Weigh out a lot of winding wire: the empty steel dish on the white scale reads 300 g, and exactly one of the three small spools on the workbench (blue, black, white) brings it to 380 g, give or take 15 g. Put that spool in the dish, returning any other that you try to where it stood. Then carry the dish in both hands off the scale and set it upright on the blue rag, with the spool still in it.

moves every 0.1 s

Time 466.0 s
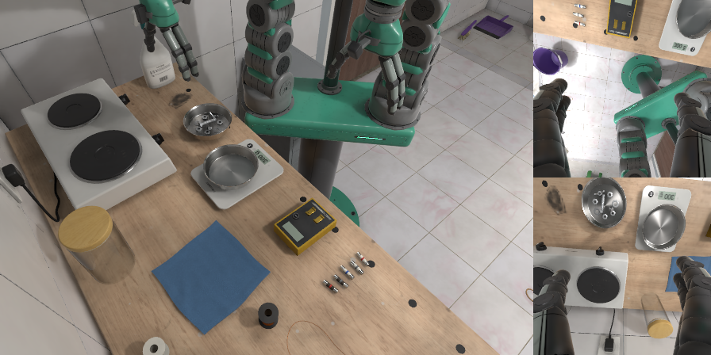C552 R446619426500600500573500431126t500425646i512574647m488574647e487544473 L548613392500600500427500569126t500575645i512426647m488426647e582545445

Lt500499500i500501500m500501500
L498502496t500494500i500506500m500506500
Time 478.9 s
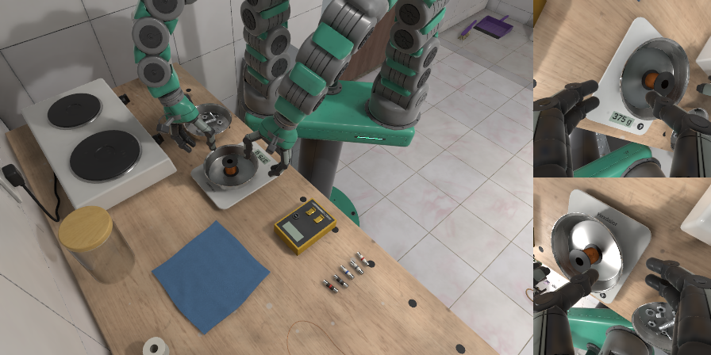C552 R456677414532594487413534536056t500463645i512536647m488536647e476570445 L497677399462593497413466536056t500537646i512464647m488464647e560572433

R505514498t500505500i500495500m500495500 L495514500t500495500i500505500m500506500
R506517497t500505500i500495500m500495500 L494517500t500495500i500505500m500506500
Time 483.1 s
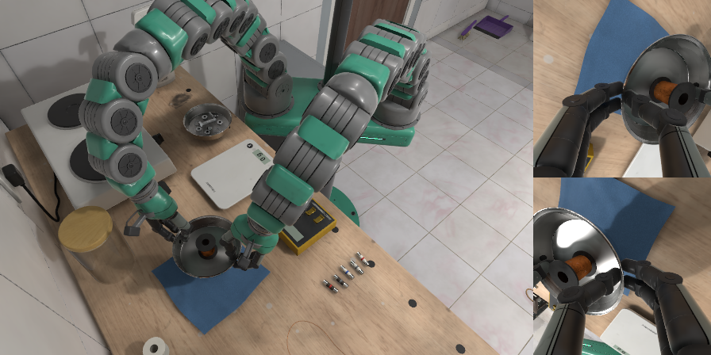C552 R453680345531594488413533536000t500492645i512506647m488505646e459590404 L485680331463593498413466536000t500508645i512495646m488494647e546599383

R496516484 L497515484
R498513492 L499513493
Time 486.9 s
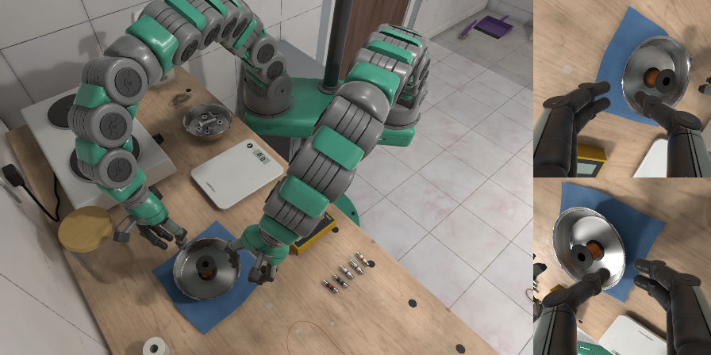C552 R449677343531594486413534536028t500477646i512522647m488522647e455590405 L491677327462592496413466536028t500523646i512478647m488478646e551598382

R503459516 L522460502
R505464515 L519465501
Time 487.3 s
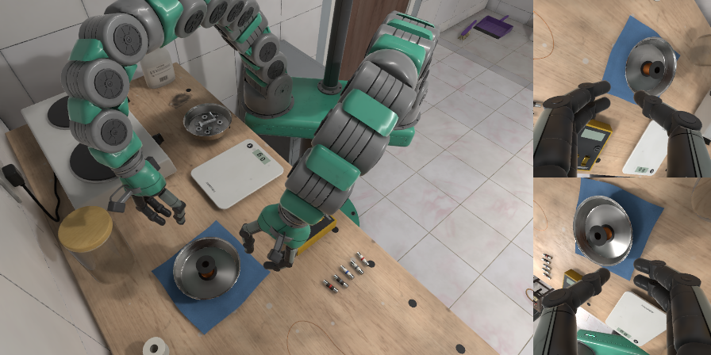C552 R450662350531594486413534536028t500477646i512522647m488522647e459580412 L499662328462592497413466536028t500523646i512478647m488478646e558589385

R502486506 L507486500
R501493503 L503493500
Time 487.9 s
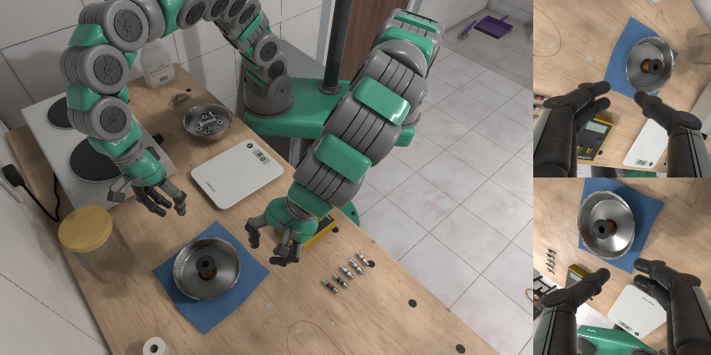C552 R451658351532594487413534536028t500477646i512522647m488522647e460578414 L501659328462593497413466536028t500523646i512478647m488478646e559588385

hold
hold
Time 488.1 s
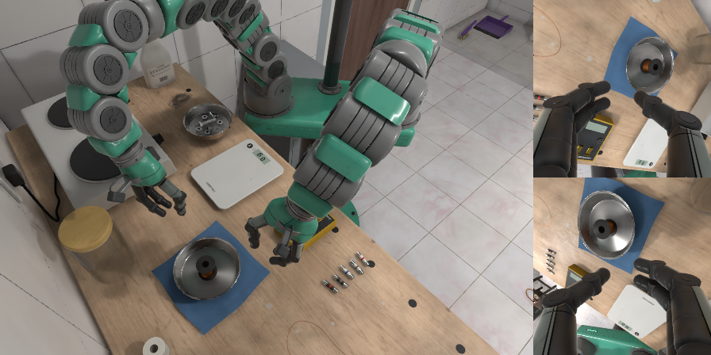C552 R451658351532594487413534536028t500477646i512522647m488522647e460578414 L501659328462593497413466536028t500523646i512478647m488478646e559588385

hold
hold
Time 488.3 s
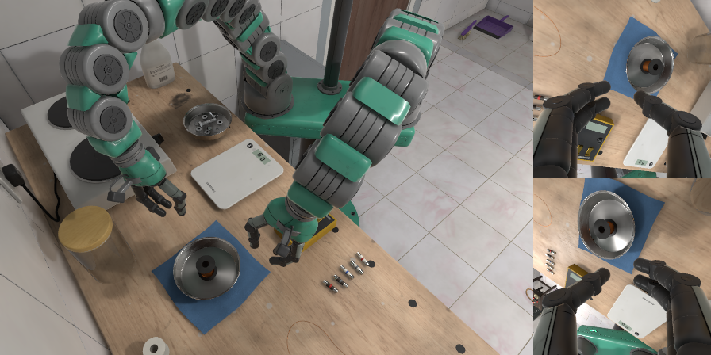C552 R451658351532594487413534536028t500477646i512522647m488522647e460578414 L501659328462593497413466536028t500523646i512478647m488478646e559588385

done
